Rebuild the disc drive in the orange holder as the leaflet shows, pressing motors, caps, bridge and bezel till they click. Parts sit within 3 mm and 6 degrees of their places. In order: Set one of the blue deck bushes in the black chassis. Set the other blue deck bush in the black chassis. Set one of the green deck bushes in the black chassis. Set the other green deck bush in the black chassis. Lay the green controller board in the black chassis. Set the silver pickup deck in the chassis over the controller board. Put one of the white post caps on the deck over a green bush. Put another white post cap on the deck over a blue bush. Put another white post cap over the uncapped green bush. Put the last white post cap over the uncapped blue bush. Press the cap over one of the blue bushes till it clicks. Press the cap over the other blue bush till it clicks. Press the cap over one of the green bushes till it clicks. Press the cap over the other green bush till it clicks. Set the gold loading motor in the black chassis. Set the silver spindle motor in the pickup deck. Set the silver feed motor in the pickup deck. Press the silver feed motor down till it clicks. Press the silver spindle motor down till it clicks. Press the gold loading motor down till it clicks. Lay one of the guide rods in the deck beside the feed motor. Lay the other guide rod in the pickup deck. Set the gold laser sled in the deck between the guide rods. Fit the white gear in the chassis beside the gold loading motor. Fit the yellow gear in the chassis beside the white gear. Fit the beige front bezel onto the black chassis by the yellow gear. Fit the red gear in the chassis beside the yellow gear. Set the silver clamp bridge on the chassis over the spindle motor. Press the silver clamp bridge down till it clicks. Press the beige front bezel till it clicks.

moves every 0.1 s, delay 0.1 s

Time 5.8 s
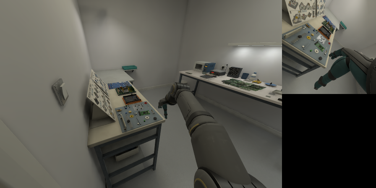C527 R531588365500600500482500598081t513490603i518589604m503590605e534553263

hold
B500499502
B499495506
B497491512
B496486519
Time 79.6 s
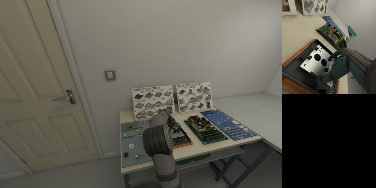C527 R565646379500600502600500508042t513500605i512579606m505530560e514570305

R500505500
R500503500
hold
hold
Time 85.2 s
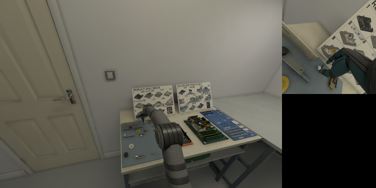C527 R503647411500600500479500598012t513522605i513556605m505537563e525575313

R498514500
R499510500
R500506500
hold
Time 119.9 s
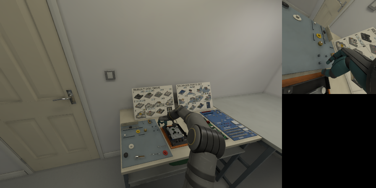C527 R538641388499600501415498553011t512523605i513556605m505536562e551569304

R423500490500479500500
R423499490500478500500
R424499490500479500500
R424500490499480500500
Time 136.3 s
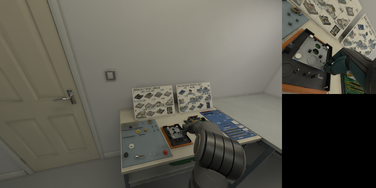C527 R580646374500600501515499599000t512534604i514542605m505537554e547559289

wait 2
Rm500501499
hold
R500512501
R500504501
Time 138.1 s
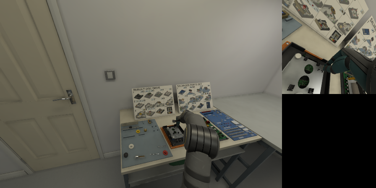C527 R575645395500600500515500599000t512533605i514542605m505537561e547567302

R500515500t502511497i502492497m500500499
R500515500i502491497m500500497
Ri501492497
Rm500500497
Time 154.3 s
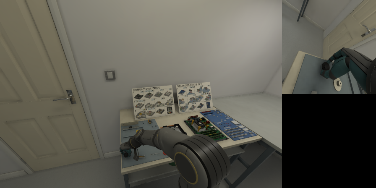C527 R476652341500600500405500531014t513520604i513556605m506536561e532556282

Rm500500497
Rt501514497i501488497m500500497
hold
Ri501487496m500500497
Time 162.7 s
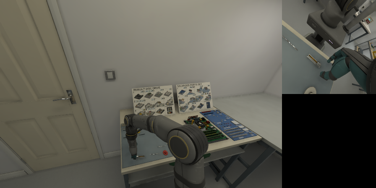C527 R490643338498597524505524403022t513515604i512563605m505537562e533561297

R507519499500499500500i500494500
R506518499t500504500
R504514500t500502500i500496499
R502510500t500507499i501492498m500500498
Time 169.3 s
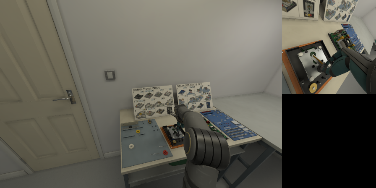C527 R572637376477597490589525538001t513529604i514551605m505533556e543563297

R513519506500520499500
R506513503500512499500
hold
R500502500
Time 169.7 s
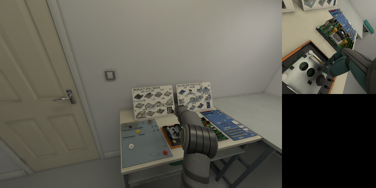C527 R577643378476597496596524516001t513529604i514551605m505533556e544566302

hold
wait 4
R501501500
R501503499502501501500
R501505499502502501500
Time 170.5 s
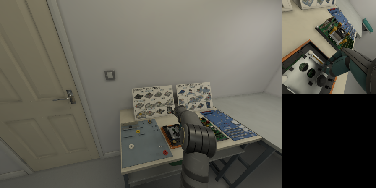C527 R577644378476597496596524515001t513529604i514551605m505533556e544566302

R500506499
R500507500
R500505500
R500503500
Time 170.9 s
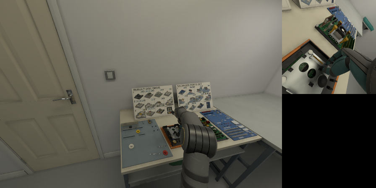C527 R577646378476597498596524514001t513529604i514551605m505533556e544566302

R500500500
Rm500499501
hold
hold
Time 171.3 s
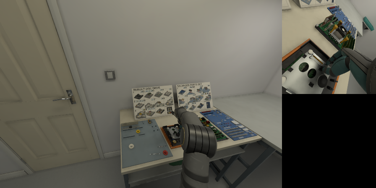C527 R577646378476597498596524514000t513529604i514551605m505532557e544566302

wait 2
R500498500
R500495500
R500493501
R500492501
hold
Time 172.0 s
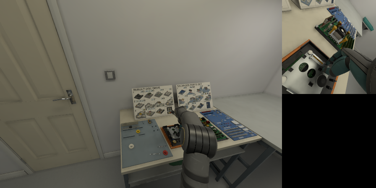C527 R577644378476597498596524514000t513529604i514551605m505532557e544566302

R500497500
hold
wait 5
R500501500
R500504500
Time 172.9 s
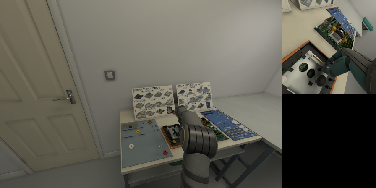C527 R577643378476597498596524514000t513529604i514551605m505532557e544565301

R500506500
R500507500
R500506500
R501505500
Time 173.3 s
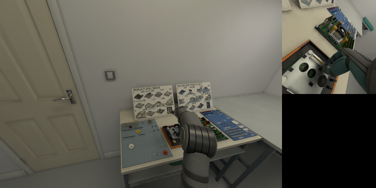C527 R577646378476597498596524514000t513529604i514551605m505532557e544566302

R501503500
hold
R500500500
hold
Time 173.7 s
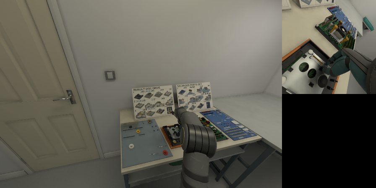C527 R577646378475597498596524514000t513528604i514551605m505532557e544566302

hold
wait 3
R500498501
R500495501
R500493500
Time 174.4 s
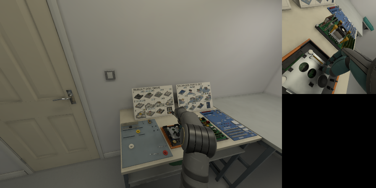C527 R577646378476597498596524514000t513529604i514551605m505532557e544566302

R500492500
hold
hold
R500499500
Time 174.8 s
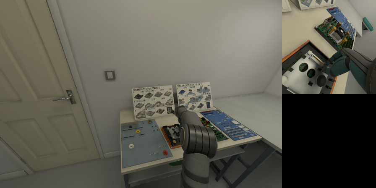C527 R577643378476597498596524514000t513529604i514551605m505532557e544565301

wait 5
R500501500
R500503501
R500506501
R501507501
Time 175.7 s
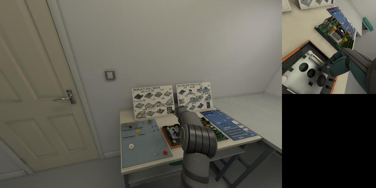C527 R577644378476597498596524514000t513529604i514551605m505532557e544565302

R501507500
R500505500
R500503500
R500500500
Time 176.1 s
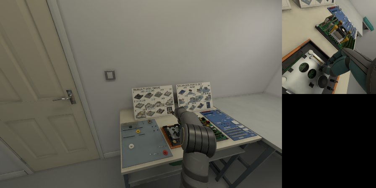C527 R577646378476597498596524514000t513529604i514551605m505532557e544566302

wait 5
R500498500
R500495500
R500493500
R500492500
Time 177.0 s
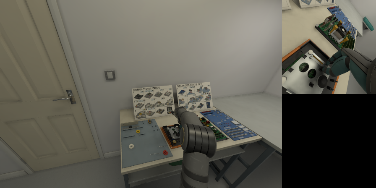C527 R577645378476597498596524514000t513529604i514551605m505532557e544566302

hold
hold
R500499501
hold
hold
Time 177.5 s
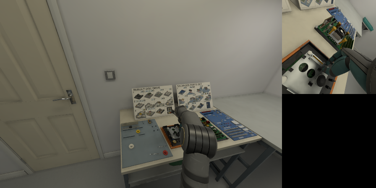C527 R577643378476597498596524514000t513529604i514551605m505532557e544565302

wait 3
R500501500
R500503499501500500500
R500505499
R501506499
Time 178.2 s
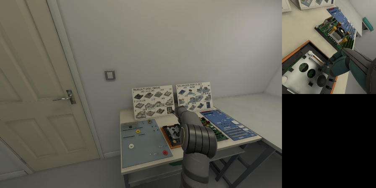C527 R577644378476597499596524514000t513529604i514551605m505532557e544565301

R501506500
R500505500
R500504500
hold
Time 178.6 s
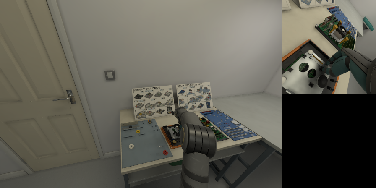C527 R577646378476597499596524514000t513529604i514551605m505532557e544566302

R500500500
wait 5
R500498500
R500495500
R500493500
R500492500
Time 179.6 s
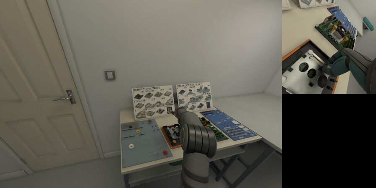C527 R577645378476597499596524514000t513529604i514551605m505532557e544565301

hold
hold
hold
hold
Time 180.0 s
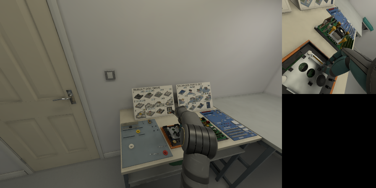C527 R577644378476597499596524514000t513529604i514551605m505532557e543565301

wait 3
R500501501
R501503501
R501505501499500500500
R501506500
R500506500
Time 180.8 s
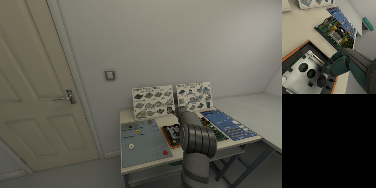C527 R577645378476597498596524514000t513529604i514551605m505532557e544566302

R500505500
R500504500
R500500500
hold
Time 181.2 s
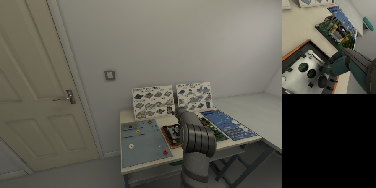C527 R577646378476597498596524514000t513528604i514551605m505532557e544566302

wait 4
R500499501
R500498501
R500495501
R500493500
R500492500
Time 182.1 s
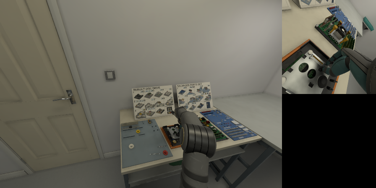C527 R577645378476597498596524514000t513529604i514551605m505532557e544566302

hold
hold
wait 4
R500501500
R499503500
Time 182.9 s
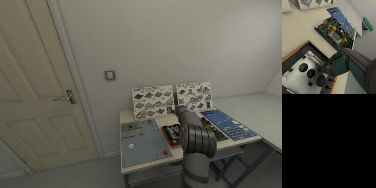C527 R577643378476597498596524514000t513529604i514551605m505532557e544565302

R499505500
R499506500
R500506500
R500505500
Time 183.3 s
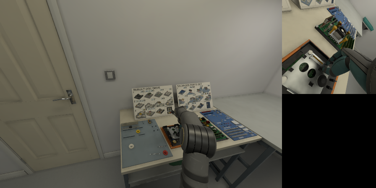C527 R577645378476597498596524514000t513529604i514551605m505532557e543566302

R500503500
R500502500
R500500500
hold
hold
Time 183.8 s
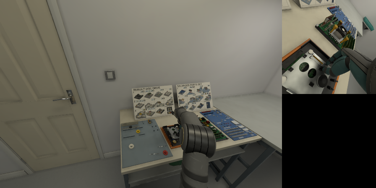C527 R577646378476597498596524514000t513529604i514551605m505532557e544566302

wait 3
Rt501506498i501494498
Rt500501500i500499500
Rt500499500i500501500
Rt500498500i500501500
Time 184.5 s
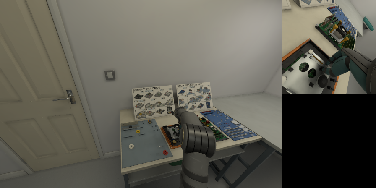C527 R577646378476597498596524514002t513528604i514552605m505532557e543566302

Rt500498500i500502500
hold
R500499500t500499500
hold
